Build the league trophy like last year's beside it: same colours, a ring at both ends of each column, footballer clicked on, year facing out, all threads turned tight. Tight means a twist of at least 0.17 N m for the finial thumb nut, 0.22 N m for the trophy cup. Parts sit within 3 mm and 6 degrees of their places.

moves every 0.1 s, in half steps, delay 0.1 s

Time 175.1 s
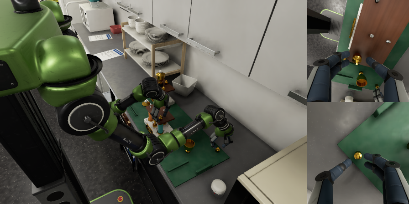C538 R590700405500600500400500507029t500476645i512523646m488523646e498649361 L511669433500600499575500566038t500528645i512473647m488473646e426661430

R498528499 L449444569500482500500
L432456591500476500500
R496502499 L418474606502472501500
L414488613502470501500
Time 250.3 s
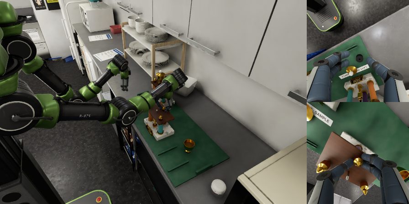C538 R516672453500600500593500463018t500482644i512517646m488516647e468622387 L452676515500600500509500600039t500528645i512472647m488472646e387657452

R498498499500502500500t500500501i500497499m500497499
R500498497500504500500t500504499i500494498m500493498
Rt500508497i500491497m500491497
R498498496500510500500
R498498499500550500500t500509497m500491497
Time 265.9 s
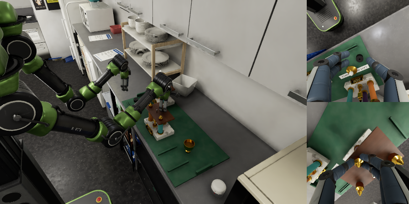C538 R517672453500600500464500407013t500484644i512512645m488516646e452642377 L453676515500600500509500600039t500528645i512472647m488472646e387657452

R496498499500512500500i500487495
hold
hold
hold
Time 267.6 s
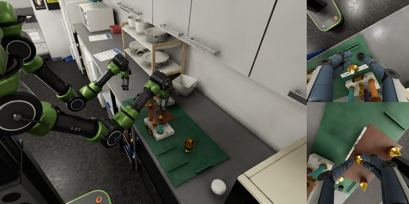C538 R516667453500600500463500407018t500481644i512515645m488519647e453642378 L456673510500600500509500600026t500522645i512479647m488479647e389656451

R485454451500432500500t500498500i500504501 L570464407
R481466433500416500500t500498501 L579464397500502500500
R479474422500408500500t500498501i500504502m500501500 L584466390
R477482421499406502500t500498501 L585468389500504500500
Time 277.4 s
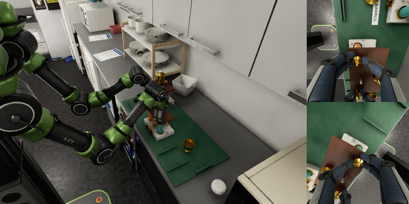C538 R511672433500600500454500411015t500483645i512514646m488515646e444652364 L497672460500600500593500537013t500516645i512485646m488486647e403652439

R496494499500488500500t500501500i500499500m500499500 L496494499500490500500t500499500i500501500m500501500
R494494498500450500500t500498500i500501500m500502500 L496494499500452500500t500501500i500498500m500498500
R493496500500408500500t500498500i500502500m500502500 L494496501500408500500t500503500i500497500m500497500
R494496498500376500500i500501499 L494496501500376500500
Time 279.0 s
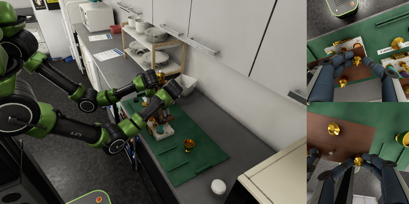C538 R510671433500600500570500429019t500481645i512518646m488518647e457643370 L496672460500600500493500600021t500520645i512482647m488481647e416645436

Lt500500501
L498500499
Li500499500
hold
Ri500498499
hold
R497500500t500504500i500499500m500495500 L497498500500502500500t500494500i500506500m500506500
R497502500498502499500 L497498500500504500500
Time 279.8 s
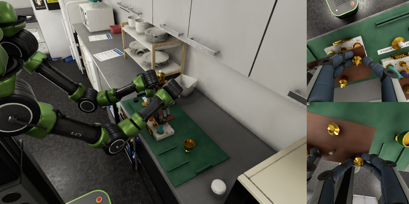C538 R510671433500600500570500429018t500482645i512517647m488517647e457643370 L497672460500600500494500600018t500518646i512483647m488483647e416645436

R497502500498504499500t500502500i500500501m500495500 Lt500494500i500506500m500506500
Rt500502499i500497499m500498499 Lt500497499i500502499m500503499
R498502499500526500500t500506497i500493497m500494497 L497500500500526500500t500493497i500505498m500506498
R498502499500568500500t500511496i500490496m500491496 L498500499500570500500t500489495i500508496m500509496
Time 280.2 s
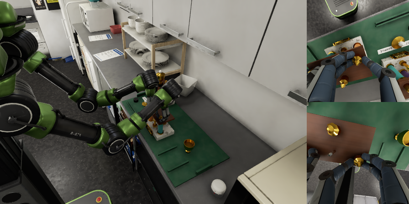C538 R511672433500600499564500423015t500483645i512516646m488515647e457643369 L497672460500600500502500600015t500517646i512484647m488484647e415645436

R498500499500610500500 L498500499500610500500t500486494i500510496m500511495
R498498499501634498500 L497498498500632500500t500487495
R498498499501640498500t500510496 L497498498501640498500m500510496
R498498499501642498500 L497496498500642497500t500488495
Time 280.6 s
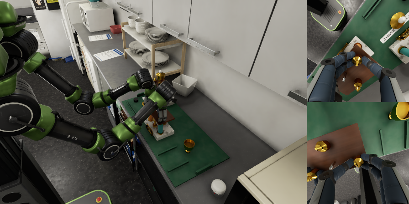C538 R511672433499600499506499400014t500483645i512515646m488514646e450649365 L497672460499600499561501579013t500516646i512486646m488485647e407650437

R498498499501618498500 L497496498501618496500
R498498499502576497500 L498496499501576496500
hold
hold
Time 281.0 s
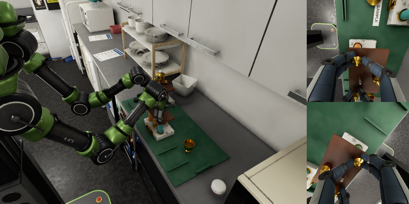C538 R511672433500600500455500411014t500484644i512515646m488514646e444652364 L497672460500600500593500538013t500516645i512486646m488485647e403652439

hold
hold
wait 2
R497498498500498500500t500505498i500496499m500496499 L496496499500498500500t500494498i500504499m500505499
R497498498500488500500t500499500i500499500m500499500 L496496499500488500500t500499500i500501500m500501500
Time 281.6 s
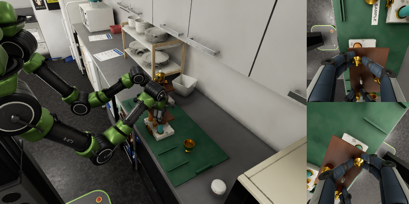C538 R511672433500600500454500411014t500483645i512516646m488514646e444652364 L497672460500600500593500537014t500516645i512485646m488485647e403652439

R497498498499450502500t500499500i500502500m500502500 L496496499499450502500t500502500i500499500m500499500
R497498498499408502500t500499500 L496498499499408502500t500502500i500497500m500497500
R497498498500376500500 L497498500500376500500t500502499i500496499m500497499
R498498499502362501500 L497498500502362501500i500497500
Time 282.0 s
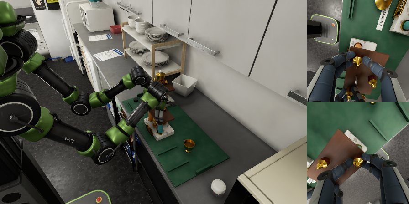C538 R511672433500600499504499400019t500481645i512517646m488516646e448650365 L496672460500600499563501578020t500520646i512483646m488482647e406651437

R497498500502358501500 L497498500502358501500
R497496500502364501500 L498498499503364500500m500499500
R497496500502402501500 L497498500503402500500
R497496500502446501500 L497496500503446500500
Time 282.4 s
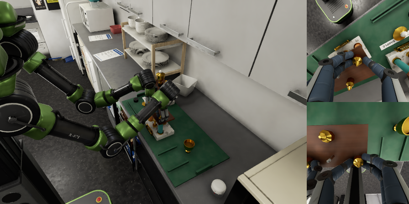C538 R511672433500600500567500426019t500481645i512518646m488516646e456644369 L497672460500600500498500600021t500520645i512481647m488481646e414645436

hold
Li500499500
hold
hold
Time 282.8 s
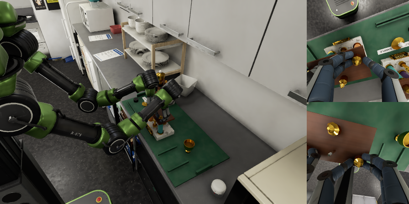C538 R510672433500600500571500429019t500481645i512518646m488517646e457643370 L496672460500600500493500600022t500520645i512481647m488481646e416645436

Rt500501500
hold
R498500499
hold
R498502499
hold
R498500499
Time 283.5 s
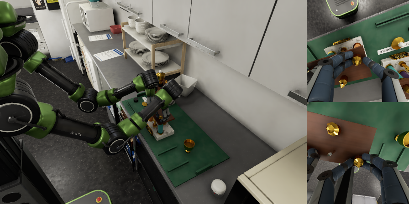C538 R511672433500600500571500429019t500482645i512518646m488517646e458643370 L496672460500600500493500600022t500520645i512481647m488481646e416645436

hold
Rt500501499
R498498499500502500500t500499501i500496501m500496501 L498500499500502500500t500496500i500505500m500504500
R497496500500504500500 L498500499500504500500
Rt500498501m500499500 Lt500496500i500505500m500504500
R496496499t500502499i500499499m500498499 Lt500499500i500501500m500501500
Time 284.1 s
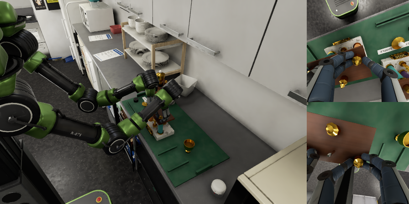C538 R511672432500600500570500428018t500480646i512516647m488515648e458643370 L496672460500600500495500600017t500518645i512483647m488483647e416645436

R496498499501526498500t500507498i500496498m500494498 L497500500500526500500t500495498i500504498m500503499
R497498500501570498500t500511496i500493497m500491497 L498500499500570500500t500491496i500507497m500506497
R497498500501610498500t500507497i500494497m500493497 L498500499500610500500t500488495i500509496m500508497
R498496499500632500500t500508498i500494498m500492497 L498498499500632500500
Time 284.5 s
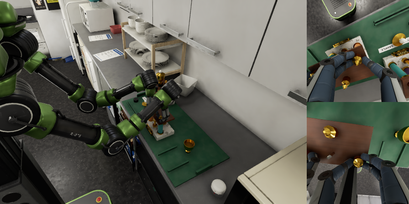C538 R511672433500600499544499410015t500482645i512515646m488515647e454646367 L497672460499600499526501597014t500516645i512485646m488485646e412647436

R498496499501640498500t500507498i500494498 L498496499501640498500
R498496499501642498500t500508497i500493498m500492497 L497496498500642497500
R498496499502618497500t500510497m500491497 L497496498501618496500i500507498
R497496500504574498500t500511496 L498496499501576496500
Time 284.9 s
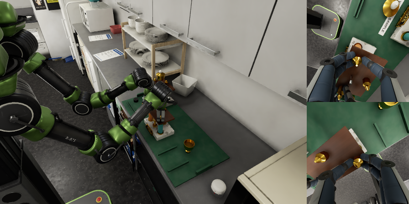C538 R511672433500600499468499405015t500482645i512514646m488514647e446652364 L497672460499600500586501551014t500516645i512485646m488485646e404652438

Ri500492497m500490496
R498496499
R498496499500502500500
hold
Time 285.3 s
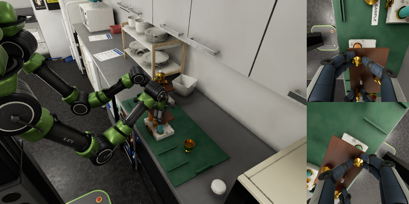C538 R511672433500600500454500411015t500483645i512514646m488515647e444652364 L497672460500600500593500537014t500516644i512485646m488485646e403652439

hold
hold
L496494499
L494494498
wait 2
Rt500508497i500494498m500492497 L494494498500498500500t500492497i500505498m500505498
R497496498500490500500t500503499i500498499m500497499 L494494498500488500500t500497499i500502499m500502499
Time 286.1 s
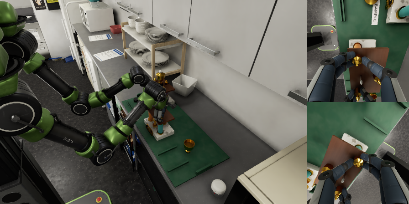C538 R511672433500600500455500411015t500483645i512515646m488515647e444652364 L497672460500600500593500537014t500516645i512485646m488485646e403653439

R496496499500450500500t500499500i500501500m500501500 L494494498499450502500t500501500i500499500m500499500
R496496499498408499500t500498500i500502500m500502500 L496496499499408502500t500502500i500498500m500498500
R496498499500376500500t500498500m500502500 L496496499500376500500m500498500
R497498498500362500500 L496498499502362501500
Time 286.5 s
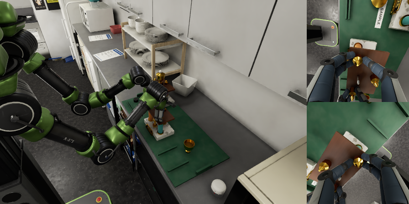C538 R511672433500600499494499400019t500480645i512517647m488516647e448650365 L496672460500600499570501571019t500520645i512484646m488483646e406651437

R498498499502358501500 L497498500503358500500i500499500
R498498499502364501500 L498498499503364500500t500498499
R497498500502402501500 L499496502503402500500
R497498500502446501500 L497496500502446501500
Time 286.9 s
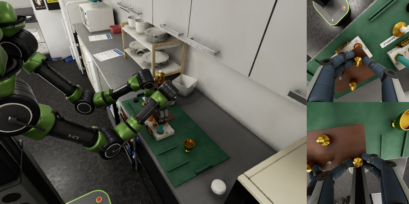C538 R511672432501600500564499423020t500480645i512517647m488517647e456644369 L496672460500600500502500600019t500519645i512483646m488482646e414646436

Rt500501500i500502500m500502500
R496496499
hold
Rt500499500
